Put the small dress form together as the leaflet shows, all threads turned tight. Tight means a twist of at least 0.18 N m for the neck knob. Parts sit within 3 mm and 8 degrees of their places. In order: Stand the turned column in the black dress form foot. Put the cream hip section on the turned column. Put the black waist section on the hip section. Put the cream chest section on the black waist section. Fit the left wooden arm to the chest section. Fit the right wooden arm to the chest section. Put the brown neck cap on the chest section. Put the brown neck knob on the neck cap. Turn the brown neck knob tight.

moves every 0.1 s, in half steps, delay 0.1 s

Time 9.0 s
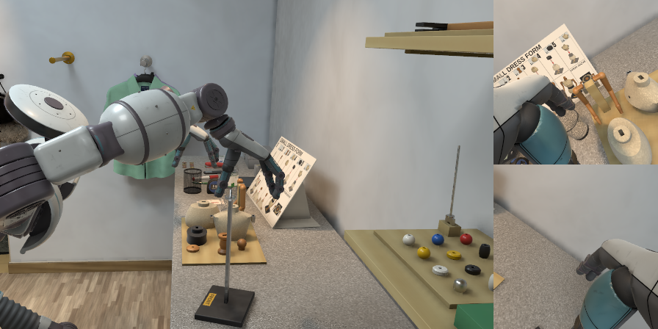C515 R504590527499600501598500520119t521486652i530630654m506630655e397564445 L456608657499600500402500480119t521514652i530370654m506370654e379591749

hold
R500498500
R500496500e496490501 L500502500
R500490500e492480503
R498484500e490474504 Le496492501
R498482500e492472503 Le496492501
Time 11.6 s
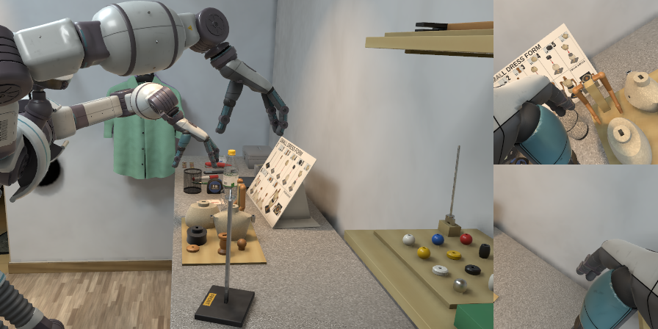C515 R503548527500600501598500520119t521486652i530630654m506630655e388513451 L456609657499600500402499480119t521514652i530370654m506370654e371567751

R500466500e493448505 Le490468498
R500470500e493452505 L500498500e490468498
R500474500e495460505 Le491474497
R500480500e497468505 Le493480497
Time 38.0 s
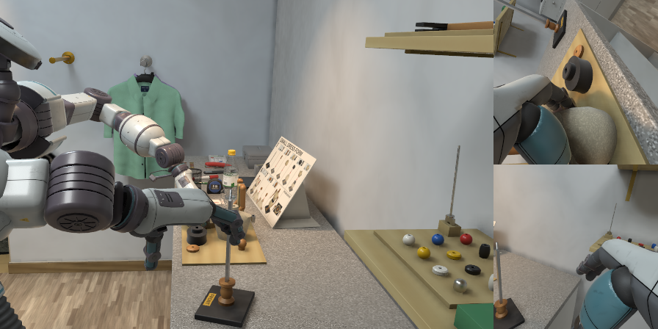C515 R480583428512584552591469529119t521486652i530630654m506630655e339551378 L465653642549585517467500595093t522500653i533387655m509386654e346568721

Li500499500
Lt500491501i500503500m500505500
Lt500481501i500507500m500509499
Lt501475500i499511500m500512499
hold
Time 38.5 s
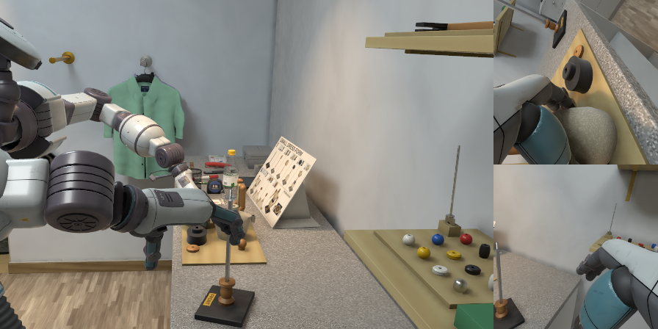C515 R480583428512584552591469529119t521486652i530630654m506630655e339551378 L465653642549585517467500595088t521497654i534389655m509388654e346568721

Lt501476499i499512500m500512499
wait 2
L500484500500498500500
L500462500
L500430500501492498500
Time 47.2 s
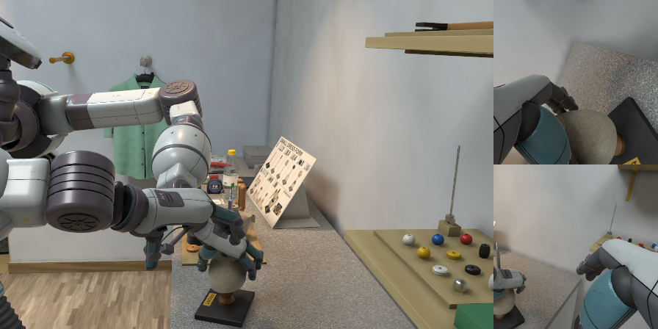C515 R480583428512584552591469529119t521486652i530630654m506630655e339551378 L493635508504585553400500507105t521505653i534379655m509380654e452545589

L495448444t500497500m500502500e491484462
L495438444500502500500t501488502i499507501m500507500e497510470
L495426456495506503500t500499500i500501500m500501500e503514499
L498408472489510503500t500495500i500503500m500503500
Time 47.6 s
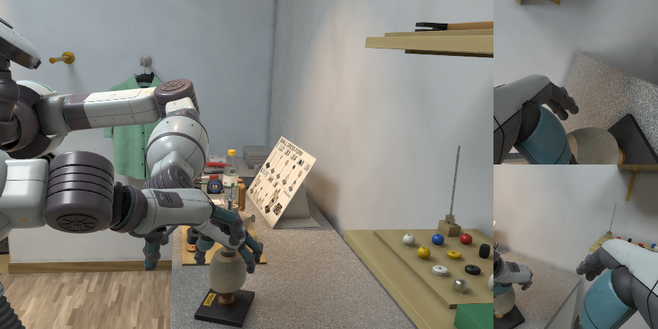C515 R480583428512584552591469529119t521486652i530630654m506630655e339551378 L492623497504585552400500508095t522499654i533384655m509384654e451544582

L501392490485512501500t500504498i500498499m500498500
L499386504482514503500t500503499i500498500e495444555
L498388518480518504500m500498500
L500396534477520505500
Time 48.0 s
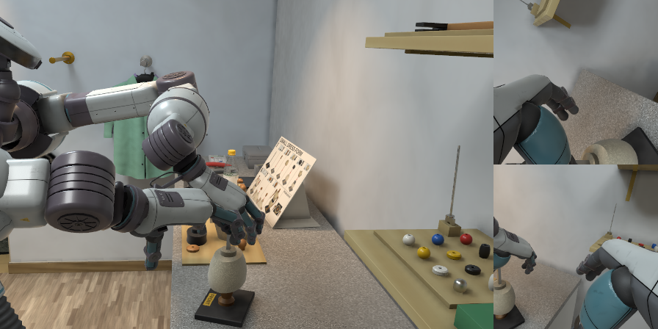C515 R480583428512584552591469529119t521486652i530630654m506630655e339551378 L492602495507590542402499518099t521501653i534382655m509383654e451537589

L502432566475520507500e502506633
L508468595474522509500
L510508612478520510500
L509530616480516510500
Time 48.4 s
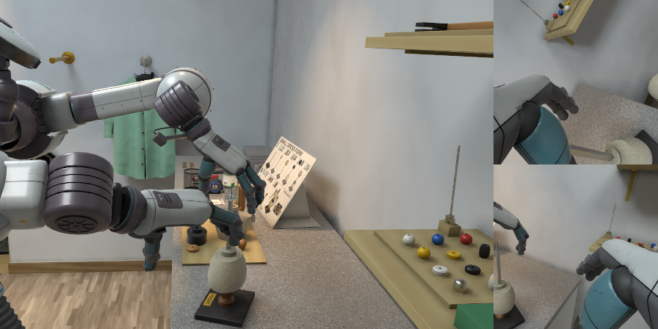C515 R480584428512584552591469529119t521486652i530630654m506630655e338551378 L493589508508597525406499533100t521503653i534382655m509382654e451536615

L505544611482514511500e472556648
L503546608484516510500e461552641
L502546606485516508500e453554636
L499546609484514510500e444556631
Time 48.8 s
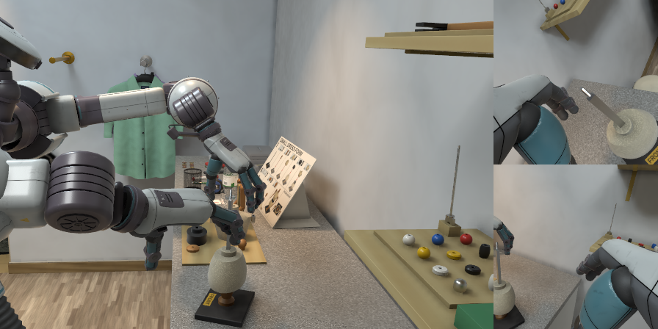C515 R480583428512584552591469529119t521486652i530630654m506630655e339551378 L494598530504599512410498544100t521503653i534382655m509382654e445547646

L493548609484514512500e435554624
L489546608484516512500e426548619
L483546606484516512500e424546608
L478546602484514512500e417542604
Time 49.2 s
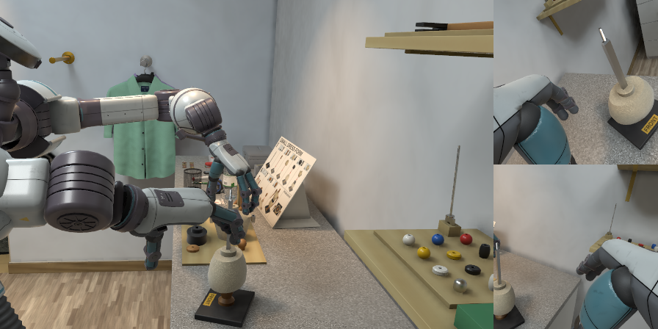C515 R480583428512584552591469529119t521486652i530630654m506630655e338551378 L492608552498600500416498554100t521503653i534382655m509382654e432558672

L470548600484514512500e413538594
L468544599484516512500e413532583
L460550599485516514500e413530575
L457546595487516515500
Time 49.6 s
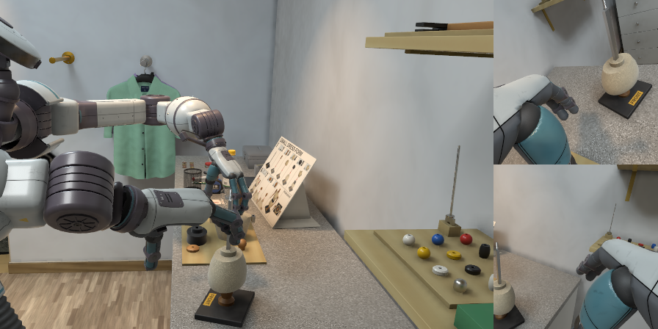C515 R480584428512584552591469529119t521486652i530630654m506630655e339551378 L485617572489599490423498564100t521503653i534382655m509382654e414566692

L453544594488516513500
L454544592488514513500
L453544588488514513500
L457542581488514513500
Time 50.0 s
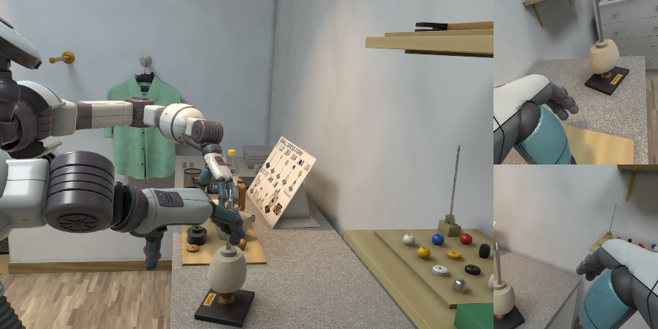C515 R480583428512584552591469529119t521486652i530630654m506630655e339551378 L475626591480596482430499572100t521503653i534382655m509382654e396571705

L462538572489512513500
L467536563490512512500
L474538548493510508500e469502513
L481544534496506507500e481500508
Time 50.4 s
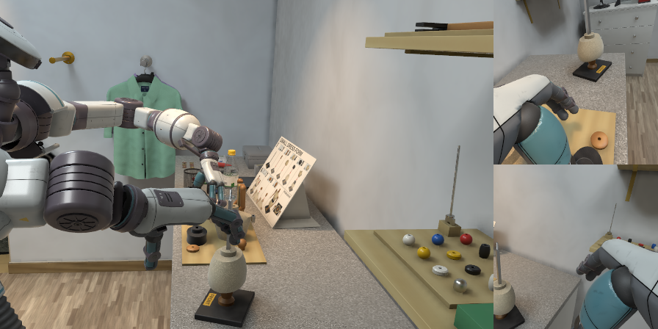C515 R480583428512584552591469529119t521486652i530630654m506630655e339551378 L466634606471593477437500578100t521503653i534382655m509382654e382573712

L490544518
L496540507
L500524500
hold
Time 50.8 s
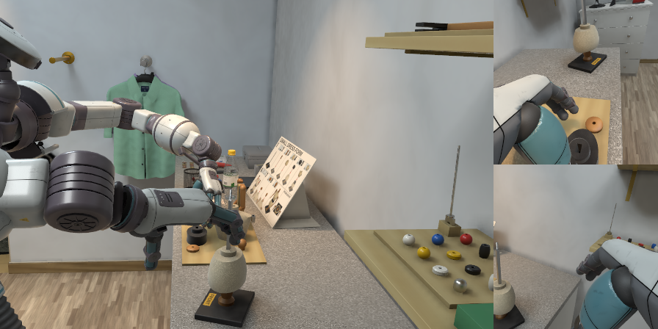C515 R480583428512584552591469529119t521486652i530630654m506630655e339551378 L464642609468592476439499579100t521503653i534382655m509382654e380574713

hold
hold
L501514498
L503532499
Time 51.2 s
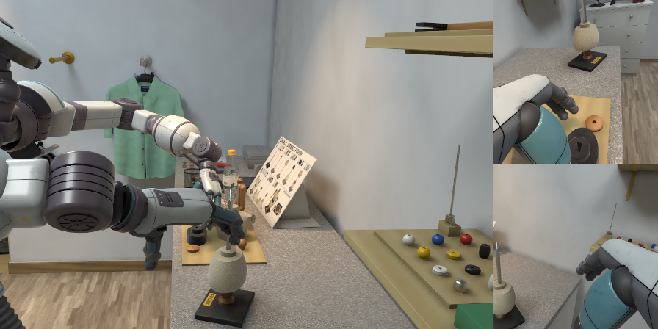C515 R480583428512584552591469529119t521486652i530630654m506630655e339551378 L464643609468592476439499579100t521503653i534382655m509382654e380575713

L502548501
L500550500
L500542500
L498530499
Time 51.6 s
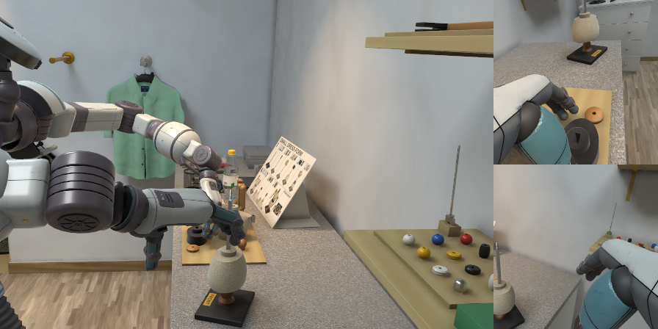C515 R480583428512584552591469529119t521486652i530630654m506630655e339551378 L465652609468592476439499579100t521503653i534382655m509382654e381577712

L500516500
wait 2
Lt500497500i500501500m500502500
Lt500494500i500504500m500505500
Lm500505500
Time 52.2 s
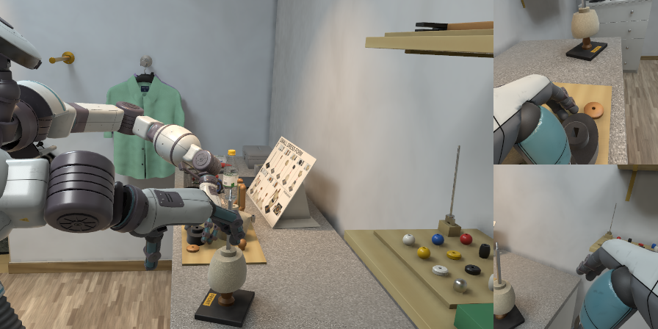C515 R480583428512584552591469529119t521486652i530630654m506630655e339551378 L465655609468592476439499579100t521502653i534382655m509382654e382579711

Lt500494500i500504500m500505500
Lt500495500i500504500m500505500
Lt500495500i500504500m500505500
Lt500495500i500504500m500505500
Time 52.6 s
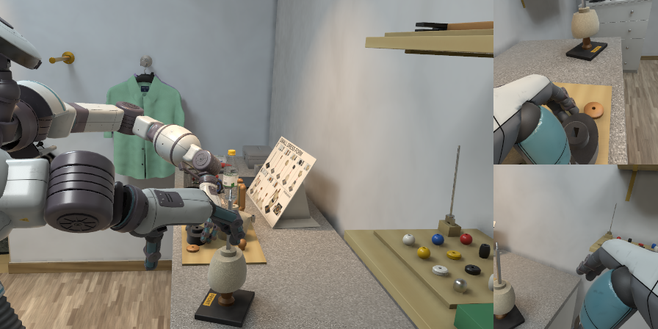C515 R480583428512584552591469529119t521486652i530630654m506630655e339551378 L465655609468592476439499579087t522495653i534387655m509388654e382579711

Lt500495500i500504500m500505500
Lt500500501i500499500m500505500
Lt500501500i500499500m500505500
Lm500505500
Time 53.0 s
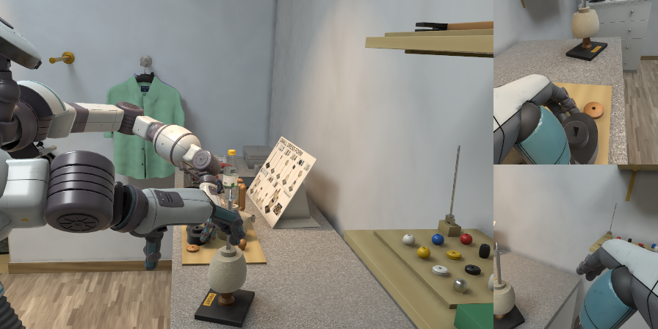C515 R480583428512584552591469529119t521486652i530630654m506630655e339551378 L465655609468592476439499579080t521492653i534389655m509395654e382579711

Lt500501500m500501500
Lt500493500i500504500m500502499
Lt501484500i500508500m500505499
Lt501478499i499511500m500510498
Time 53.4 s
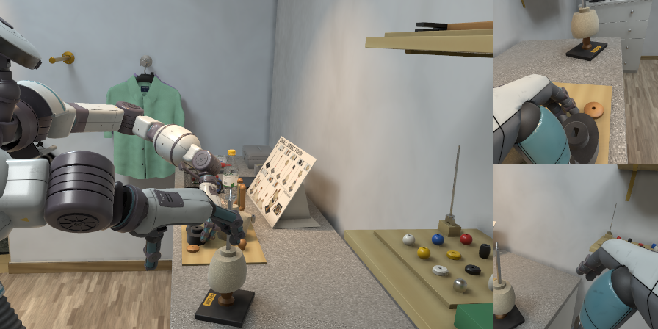C515 R480583428512584552591469529119t521486652i530630654m506630655e339551378 L465655609468592476439499579078t521492653i534390655m509397654e382579711

hold
Lt501479498i499513500m500513498
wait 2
L501484498
L502466492
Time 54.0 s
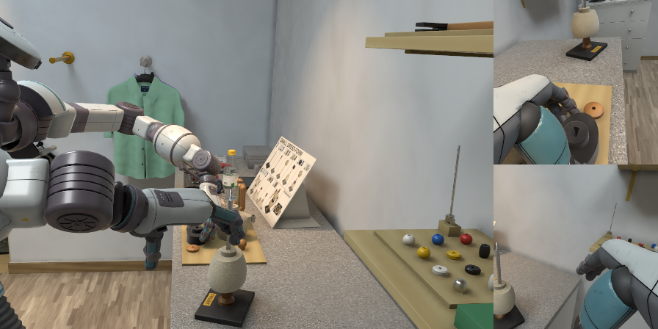C515 R480583428512584552591469529119t521486652i530630654m506630655e339551378 L464655609468592476439499579074t521490653i534391655m509399654e382579711

L510446468501502498500
L517436440500506500500e544490480
L523428421500508500500e559488473
L526426418500508500500e565488468
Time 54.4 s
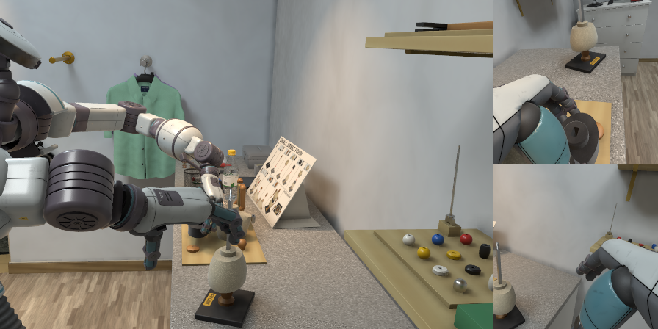C515 R480583428512584552591469529119t521486652i530630654m506630655e339551378 L467643601468592477441500580074t521490653i534392655m509399654e386577710

L524424417500506500500e566488464
L524422419500506500500e567486460
L524420419498508499500e568484457
L524426419498508499500e570484453
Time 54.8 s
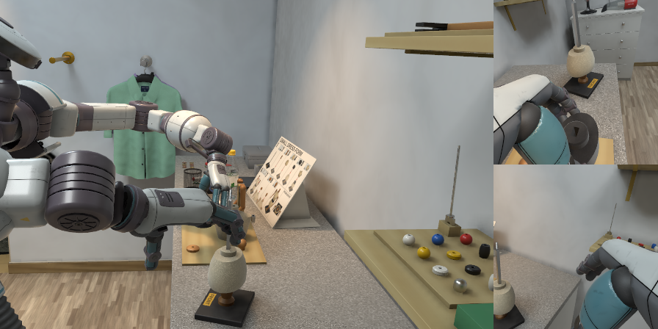C515 R480583428512584552591469529119t521486652i530630654m506630655e339551378 L472627584467592479445499583074t521490653i534392655m509399654e399574703

L526424418500506500500e568480450
L526422418500506500500e568476446
L524422417498508499500e567474442
L524426419498508499500e566474437
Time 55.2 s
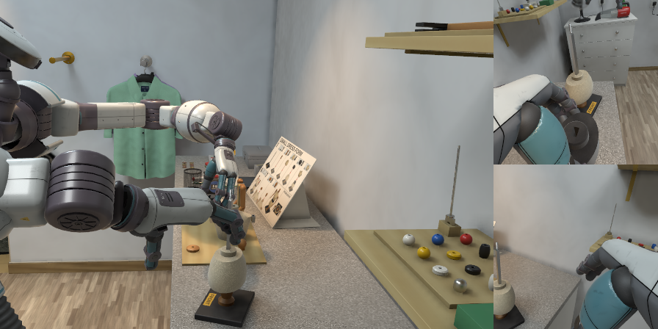C515 R480583428512584552591469529119t521486652i530630654m506630655e339551378 L477612567466592481449499586074t521490653i534392655m509399654e414570692

L524424419500506500500e565470433
L524422417500506500500e562468431
L524424417499508497500e558466428
L524424417499508497500e555464425
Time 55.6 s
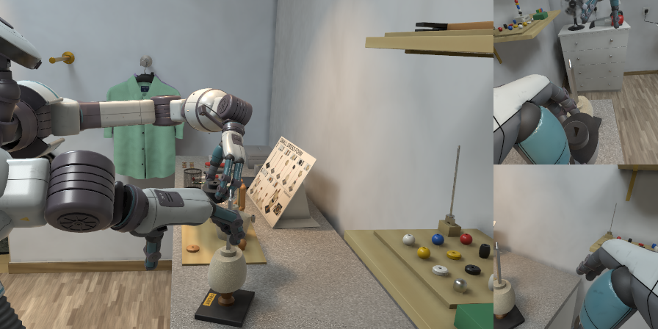C515 R480583428512584552591469529119t521486652i530630654m506630655e339551378 L482596550465592482454499589074t521490653i534392655m509399654e427564678

L524424419500506500500e552462422
L524426419500506500500t502478499e549462419
L525424420498506499500e546460416
L524424419498506499500
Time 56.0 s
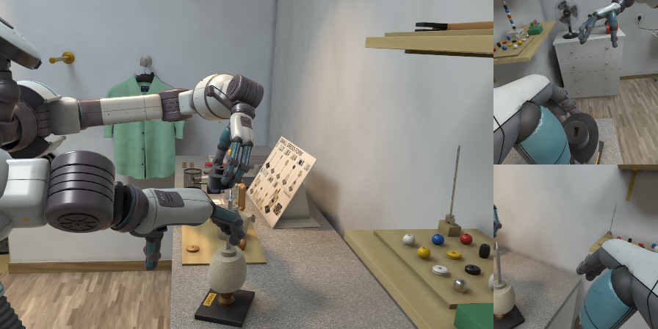C515 R480583428512584552591469529119t521486652i530630654m506630655e339551378 L488580533464592484459499591074t521490653i534392655m509399654e438556662

L522428423501506498500
L521434427501506498500
L519448433498506499500e524468424
L516466442498506499500
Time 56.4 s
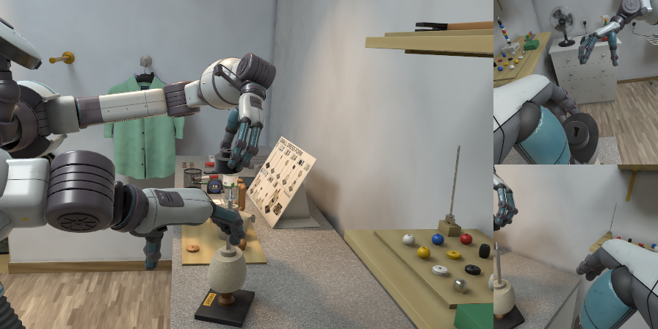C515 R480583428512584552591469529119t521486652i530630654m506630655e339551378 L492566518464592486463500593074t521490653i534392655m509399654e446548644

L511502466501506498500
L506534487
L504548501498502499500
L501542503
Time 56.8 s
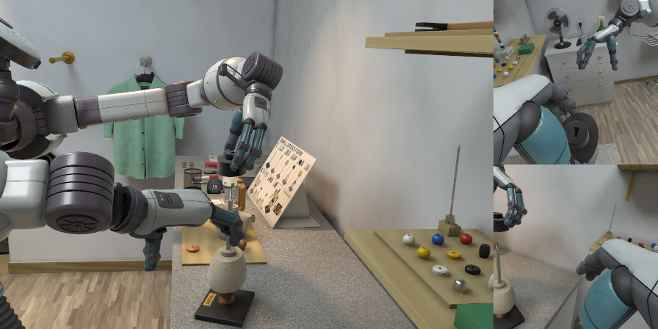C515 R480584428512584552591469529119t521486652i530630654m506630655e339551378 L494568511463592487466499594074t521490653i534392655m509399654e449547635

L499538502
L498534499e500512506
L498522499
hold
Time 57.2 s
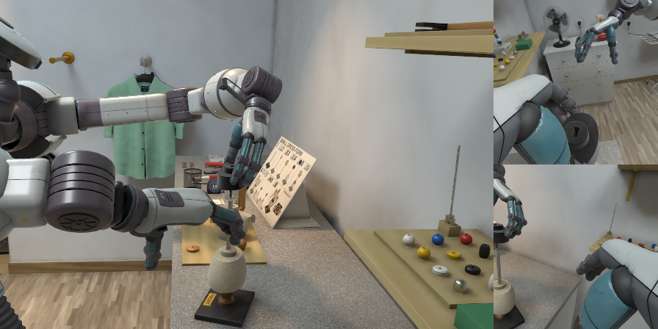C515 R480583428512584552591469529119t521486652i530630654m506630655e339551378 L494575511463592487467500594074t521490653i534392655m509399654e449552636

hold
hold
L500510500502500501500
L501522498
L501532498
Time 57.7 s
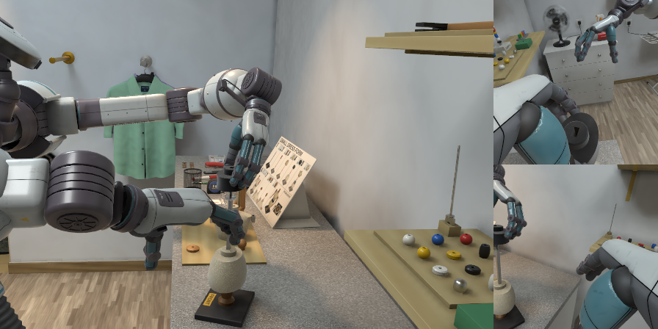C515 R480583428512584552591469529119t521486652i530630654m506630655e339551378 L494576512463592487467500594074t521490653i534392655m509399654e449553637

L501536498
L500536500
L500536500
L499538502e498516506
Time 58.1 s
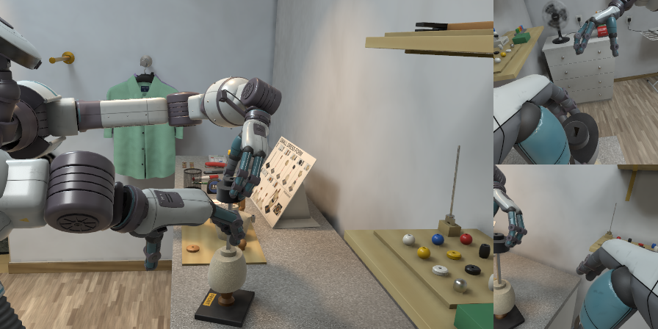C515 R480583428512584552591469529119t521486652i530630654m506630655e339551378 L494583511463592487467500594074t521490653i534392655m509399654e449557637

L500546500e498518506
L500558500e498526508
L500574500e500538506
L502582501e498542506
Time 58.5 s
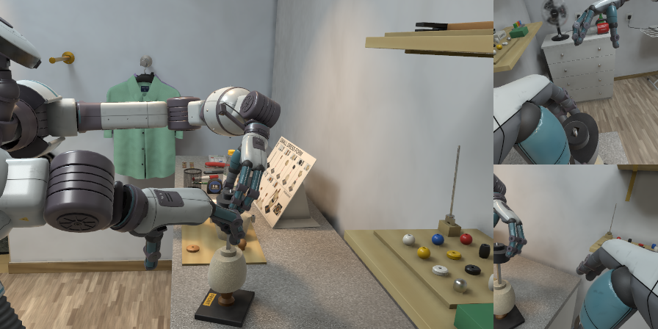C515 R480583428512584552591469529119t521486652i530630654m506630655e339551378 L494593511463592487467500594074t521490653i534392655m509399654e449561638

L502582501e499540504
L500574500e497536503
L498568499e497534503
L500550500e497526501
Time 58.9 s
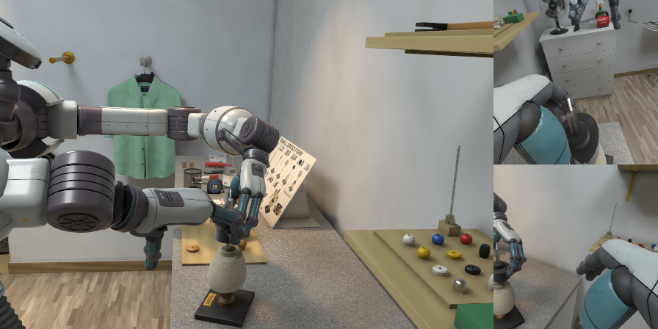C515 R480583428512584552591469529119t521486652i530630654m506630655e339551378 L494609511463592487467500594074t522490653i534392655m509400654e449569639

L500536500e499518502
L500526500e499514502
L500520500e500510500
hold
